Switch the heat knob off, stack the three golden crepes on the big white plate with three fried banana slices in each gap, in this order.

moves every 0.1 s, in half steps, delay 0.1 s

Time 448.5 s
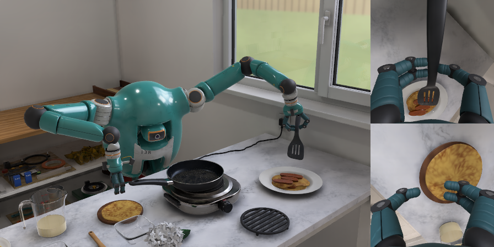C519 R429703642504599489536488408042t500470630i512529630m488529630e354627654 L631678738527594519593480469013t500516629i512486630m488487630e578611791

hold
hold
hold
hold
hold
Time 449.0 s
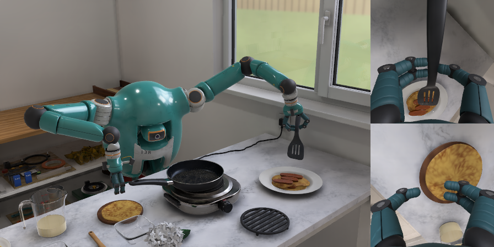C519 R429703642504599489536488408042t500470630i512529630m488529630e354627654 L631678738527594519593480469013t500516629i512486630m488487630e578611791

Lm500512493
hold
hold
hold
hold
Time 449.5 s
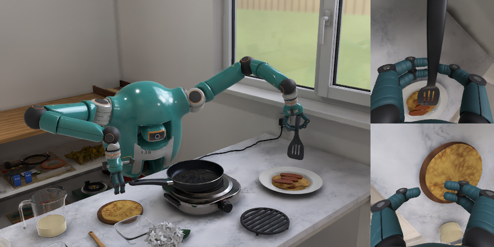C519 R429703642504599489536488408042t500470630i512529630m488529630e354627654 L631678738527594519593480469013t500516629i512486630m488487630e578611791

hold
hold
hold
hold
hold
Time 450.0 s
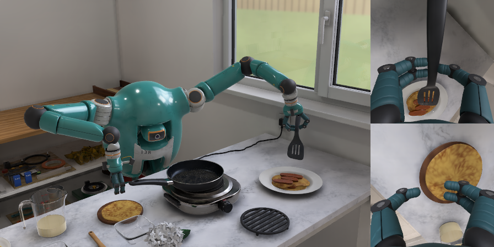C519 R429703642504599489536488408042t500470630i512529630m488529630e354627654 L631678738527594519593480469013t500516629i512486630m488487630e578611791

hold
hold
hold
hold
hold
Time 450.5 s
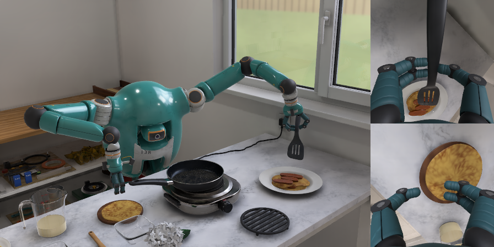C519 R429703642504599489536488408042t500470630i512529630m488529630e354627654 L631678738527594519593480469013t500516629i512486630m488487630e578611791

hold
hold
hold
hold
hold
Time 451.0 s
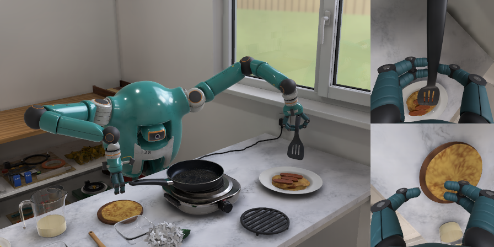C519 R429703642504599489536488408042t500470630i512529630m488529630e354627654 L631678738527594519593480469013t500516629i512486630m488487630e578611791

hold
hold
Li500512494m500511494
hold
Rt500495504i500509508m500509508 L490506501499506503500
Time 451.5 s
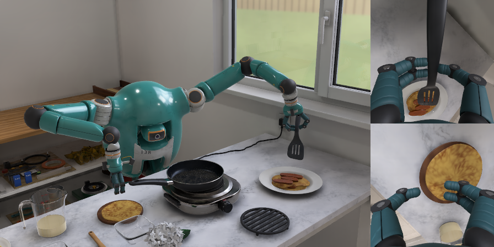C519 R429703642504599489536488408042t500470630i512529630m488529630e354627654 L631678738527594519593480469013t500516629i512486630m488487630e578611791

R501502497t500490511i500517516m500517516 L474516504496514506500
R501504497t500477515i500522514m500523514 L460524507492524509500
R499504498t500480511i500516508 L450530508491530511500
R499504498500498500500 L444532508491532511500
R501506496 L443534506489532512500
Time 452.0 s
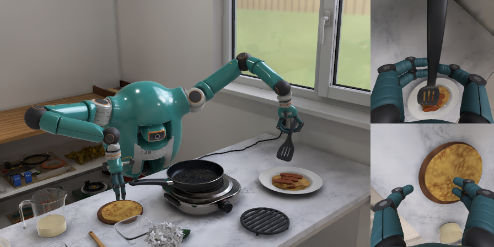C519 R429704641504599489536488408084t500450645i512551646m488551646e354627654 L623683739524597510588483455013t500516629i512486630m488487630e574605795

R501506496500498500500i500501500 L444536508490534514500
R501506496500498500500 L444534508490534514500
R501506496500496500500 L444534508489532512500e483498526
R501506496 L444536508491532511500
R501508496501498502500 L449540506492532513500
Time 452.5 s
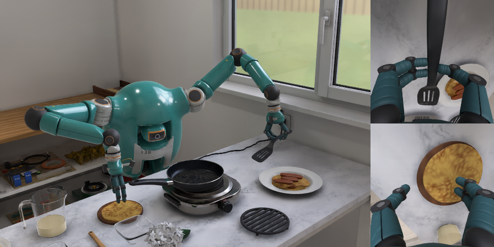C519 R429706640505599489539488409091t500445646i512554647m488553646e355628654 L606694741512599494570487430013t500516629i512486630m488487630e567602804

R501508496501498502500 L455548504492530513500
R501506496500496500500 L465556503492526509500
R501506496 L475564502494520506500
R499506496502498499500 L484560501496514506500
R501504497 L490550501497510505500
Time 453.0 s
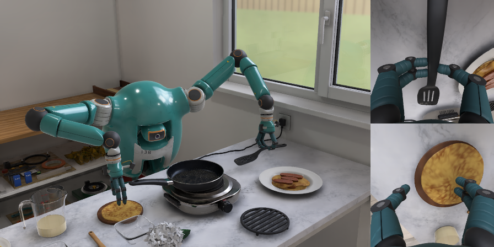C519 R429707639504599490541489409091t500445646i512554647m488553646e355629653 L596707742502599486553487416013t500516629i512486630m488487630e568604803

R501504497 L494538502499506503500
R499504498500498500500 L496530501
R499502498 L500518500500502500500
R499500498
L500500500
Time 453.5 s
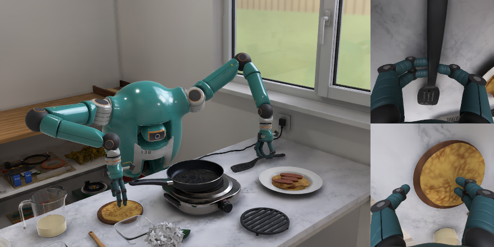C519 R429708638505599491542490410091t500445646i512554647m488553646e355629653 L595717742498599485549487414013t500516629i512486630m488487630e573607800

hold
L500500500
L500502500
L500504500m500511495
L500504500t500493496i500506498m500505498
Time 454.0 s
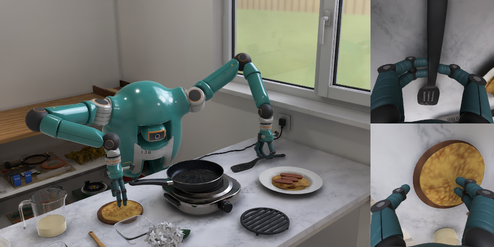C519 R429708638505599491542489410091t500445646i512554647m488553646e355629653 L595717742499599485549487414013t500516629i512486630m488487630e573607800

Lt500501500i500501500m500501500
Lt500502500i500499500m500499500
Lt500502500i500497500m500497500
Lt500503499i500496499m500496499
Lt500508500i500490500m500490500
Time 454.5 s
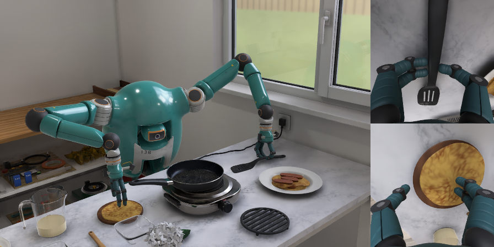C519 R429708638505599491542489410091t500445646i512554647m488553646e355629653 L595718742498599485549487414017t500520630i512485631m488485630e573608800

Lt500509500i500489500m500489500
Lt500506500i500492500
hold
hold
hold
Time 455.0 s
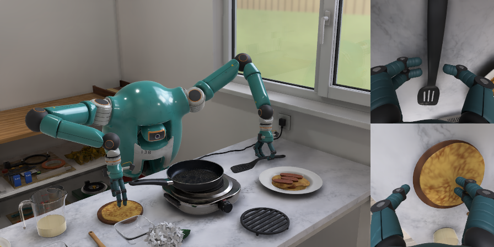C519 R429708638505599491542489410091t500445646i512554647m488553646e355629653 L595718742499599485549487414038t500528629i512473631m488474630e573608800

Lt500499500
L500478500t500502500i500498500m500498500
L500444500e473484526
L496420495e466480532
L489416487501500502500
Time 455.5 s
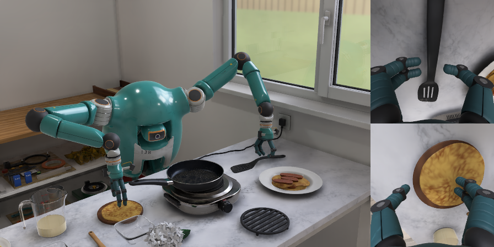C519 R429708638505599491542490410091t500445646i512554647m488553646e355629653 L595712742499599485549487414040t500529629i512472631m488472630e570606802

L481418473505500503500
L469422457508500504500
L460426448508500504500
L456428443508500504500
L455432439508500504500
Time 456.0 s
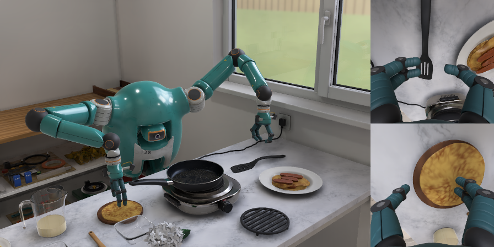C519 R429708638505599491542490410091t500445646i512554647m488553646e355629653 L587688732497599490549493413042t500530629i512471631m488471630e568603803

L452436436508500504500e541530464
L449444433508500504500e552542452
L447452429505502503500e559554437
L444464426
L441474422503500501500
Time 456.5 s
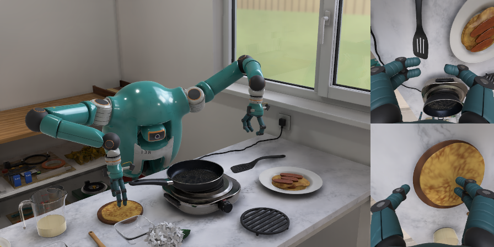C519 R429708638505599491542489410091t500445646i512554647m488553646e355629653 L575674716494600496549499413042t500530629i512471631m488471630e578611793

R500506500 L439484421
R499514498 L440488419
R499518498 L437490417
R500518500 L435490418e501538374
R500514500 L436490420e489514388
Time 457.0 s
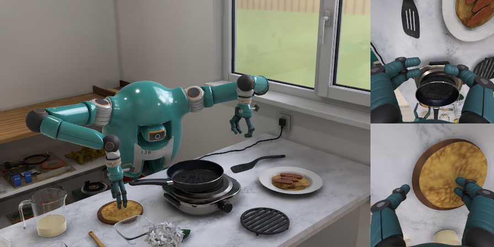C519 R429711638505599491542490410091t500445646i512554647m488553646e356630652 L558668694494600497549500413042t500530629i512471631m488471630e590632762

R500510500500500500500 L438490419e480494399
R500508500 L442492424e472484408
L449490433e471476425
L464494455e478478452
L484500482
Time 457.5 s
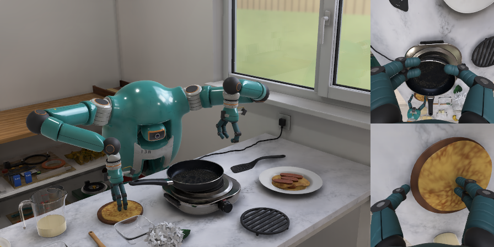C519 R429714638504599491542490410091t500445646i512554647m488553646e356631652 L541666672494600498549501413042t500530629i512471631m488471630e583630733

hold
R501502502
L502500499
hold
hold
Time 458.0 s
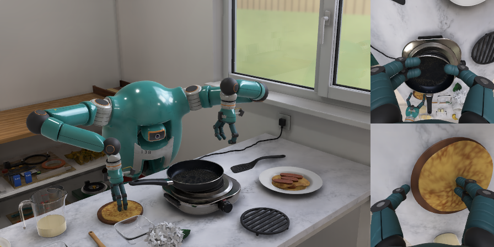C519 R429713638505599491542490410092t500445646i512554647m488554646e356631652 L540666671494600497549500413042t500530629i512471631m488471630e583630733

hold
hold
hold
hold
hold
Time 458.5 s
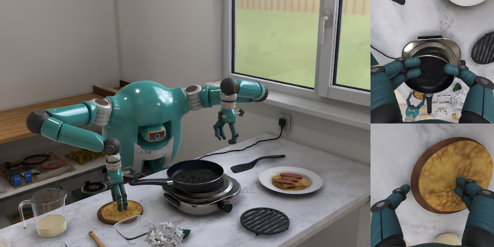C519 R429713638505599491542490410092t500445646i512554647m488554646e356631652 L540666671494600497549500413042t500530629i512471631m488471630e583630733

hold
hold
hold
R500502500503500501500
Rt500502500i500497500m500498500
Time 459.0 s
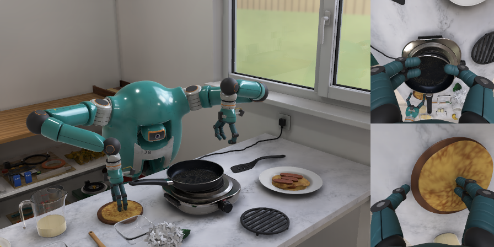C519 R429713638505599491542490410092t500445646i512554647m488554646e356631652 L540666671494600497549500413042t500530629i512471631m488471630e583630733

R499502503t500504500m500496500
R497502505i500497500
R496502506500500500500t500501500i500498500
R496500506t500504500i500495500m500495501
R498500507498500501500t500502500i500495500m500495501
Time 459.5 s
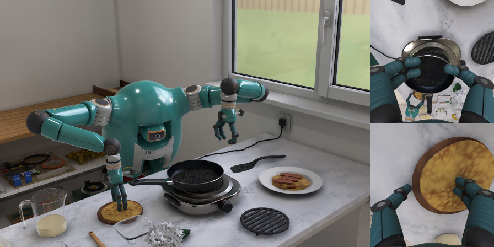C519 R429714639504600491542490410086t500448646i512553646m488551646e356631652 L541666671494600497549500413042t500530629i512471631m488471630e583630733

R498502507t500503500i500494500m500494500
R497502505499500498500t500502500i500494500m500495500
hold
R499500503500500500500t500502500
Rt500502500
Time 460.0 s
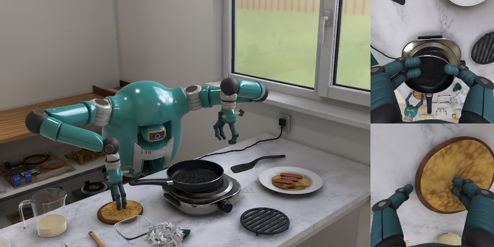C519 R428714640505599490542489410077t500452646i512547646m488547646e355631653 L540666671494600497549500413042t500530629i512471631m488471630e583630733

Rt500501500i500497500m500497500
Rt500501500i500498500m500498500
Rt500501500i500497500m500498500
Rt500506500i500494500m500494500
Rt500501500i500497500m500498500
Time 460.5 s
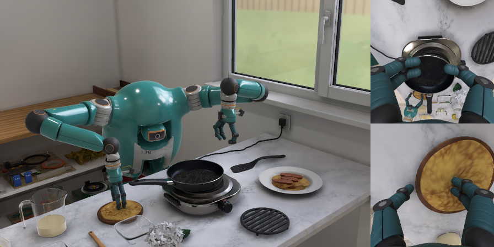C519 R428714640505599490542489410074t500454646i512545646m488546646e355631653 L540666671494600497549500413042t500530629i512471631m488471630e583630733

Rt500504500i500494498m500495500
Rt500498500i500502500m500501500
Ri500503501
hold
Ri500502501
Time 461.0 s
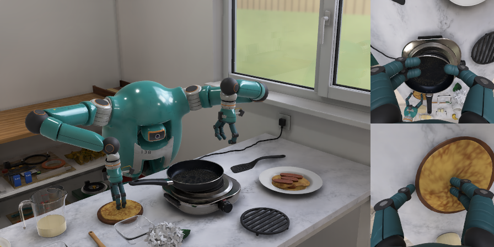C519 R428714640505599490542489410071t500456646i512544646m488545646e355631653 L540666671494600497549500413042t500530629i512471631m488471630e583630733

hold
hold
hold
hold
hold
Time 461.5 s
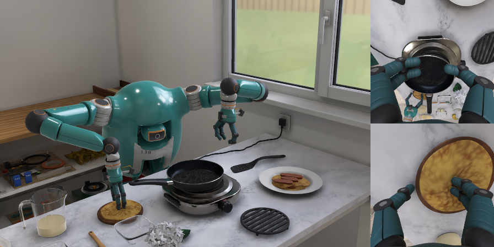C519 R428714640505599490542489410073t500455646i512545647m488545646e355631653 L540666671494600497549500413042t500530629i512471631m488471630e583630733

hold
hold
Rm500499501
hold
hold
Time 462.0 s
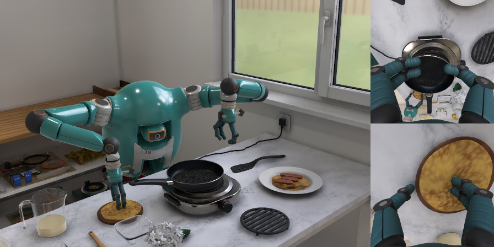C519 R428714640505599490542489410073t500455646i512545647m488545647e355631653 L540666671494600497549500413042t500530629i512471631m488471630e583630733

Ri500499500m500499500
hold
hold
hold
hold
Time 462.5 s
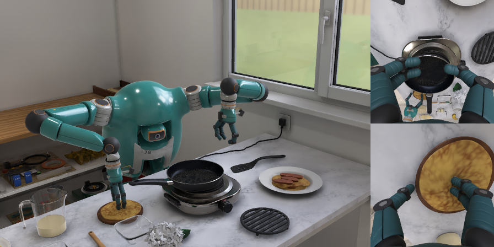C519 R428714640505599490542489410073t500455646i512545647m488545647e355631653 L540666671494600497549500413042t500530629i512471631m488471630e583630733

hold
hold
Ri500500499m500499499
hold
hold
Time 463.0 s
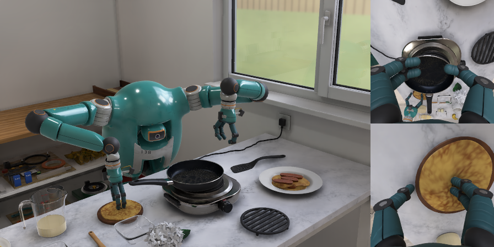C519 R428714640505599490542489410073t500455646i512544647m488545647e355631653 L540666671494600497549500413042t500530629i512471631m488471630e583630733

Rm500499500
Ri500500501
hold
hold
hold
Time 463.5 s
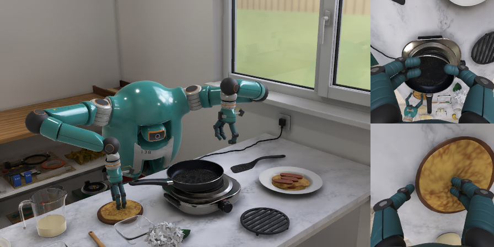C519 R428714640505599490542489410073t500455646i512545647m488545646e355631653 L540666671494600497549500413042t500530629i512471631m488471630e583630733

hold
hold
hold
hold
Rm500499501
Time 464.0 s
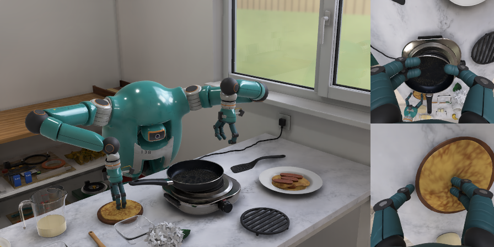C519 R428714640505599490542489410073t500455646i512545647m488544646e355631653 L540666671494600497549500413042t500530629i512471631m488471630e583630733

hold
hold
hold
hold
Rm500499500
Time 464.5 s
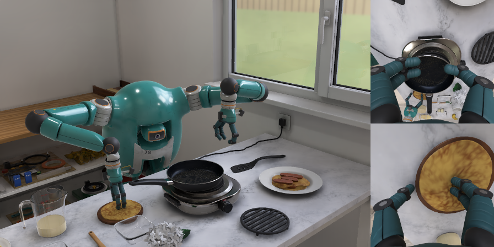C519 R428714640505599490542489410073t500455646i512545647m488545647e355631653 L540666671494600497549500413042t500530629i512471631m488471630e583630733

hold
hold
hold
Ri500500499
hold
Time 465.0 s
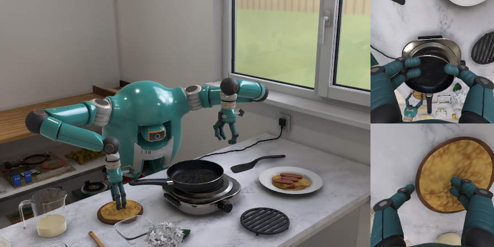C519 R428714640505599490542489410073t500455646i512545647m488544647e355631653 L540666671494600497549500413042t500530629i512471631m488471630e583630733

hold
Rm500499499
Ri500500501
hold
hold
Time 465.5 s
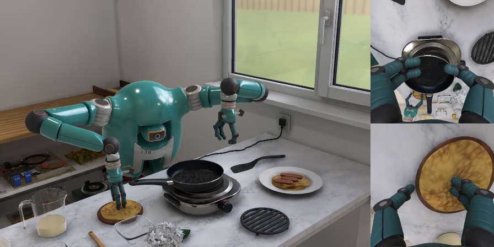C519 R428714640505599490542489410073t500455646i512545646m488544646e355631653 L540666671494600497549500413042t500530629i512471631m488471630e583630733

hold
hold
hold
hold
Rm500500501
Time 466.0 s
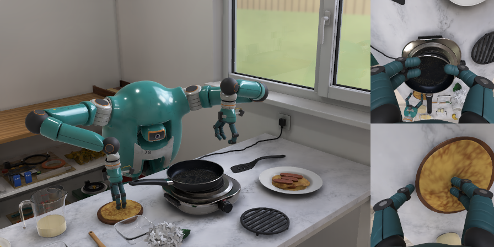C519 R428714640505599490542489410073t500455646i512545647m488544646e355631653 L540666671494600497549500413042t500530629i512471631m488471630e583630733

hold
hold
hold
Rm500499500
hold
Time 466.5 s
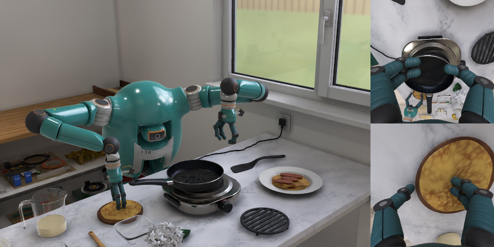C519 R428714640505599490542489410073t500455646i512545647m488545647e355631653 L540666671494600497549500413042t500530629i512471631m488471630e583630733

hold
R499502503
R496502508
R494502513
R492502515500500500500i500499500
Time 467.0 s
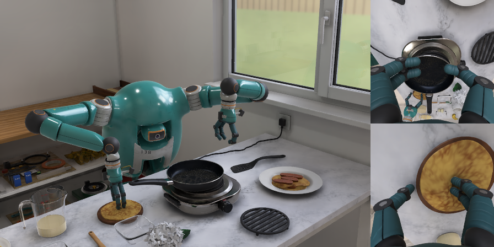C519 R428714641505599490542489410073t500455646i512545647m488545647e354631653 L541666671494600497549500413042t500530629i512471631m488471630e583630733

R493502517i500498499m500498500
R494502515500500500500
R495500510497500499500
R497498505495500497500
R500498500492500496500
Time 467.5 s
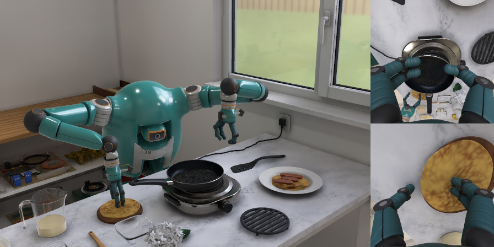C519 R426714644506599488542486410073t500455646i512544646m488545647e352631655 L540666671494600497549500413042t500530629i512471631m488471630e583630733

R503496497492500496500i500500501
Rm500501500
Rm500501500
hold
hold
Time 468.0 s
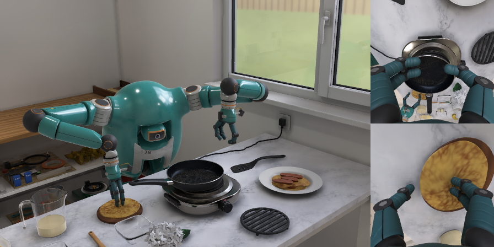C519 R427713644508598484542482411072t500455646i512544647m488544647e352631655 L540666671494600497549500413042t500530629i512471631m488471630e583630733

hold
hold
hold
hold
hold
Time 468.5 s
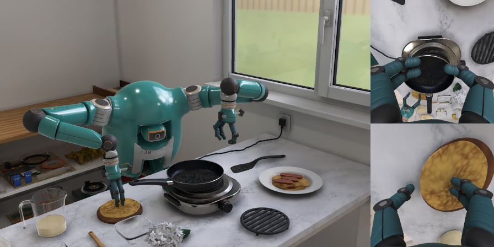C519 R427713644508598484542482411072t500455646i512544647m488544647e352631655 L540666671494600497549500413042t500530629i512471631m488471630e583630733

hold
hold
hold
hold
hold
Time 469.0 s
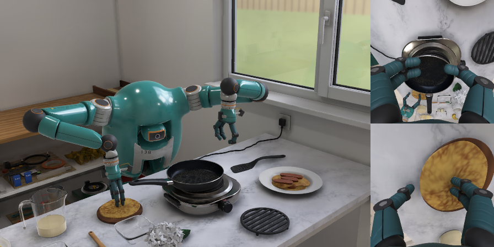C519 R427713644508598484542482411072t500455646i512544647m488544647e352631655 L540666671494600497549500413042t500530629i512471631m488471630e583630733

hold
hold
hold
hold
hold
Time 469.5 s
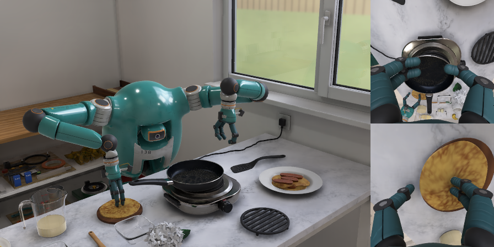C519 R427713644508598484542482411072t500455646i512544647m488544647e352631655 L540666671494600497549500413042t500530629i512471631m488471630e583630733

hold
hold
hold
hold
hold
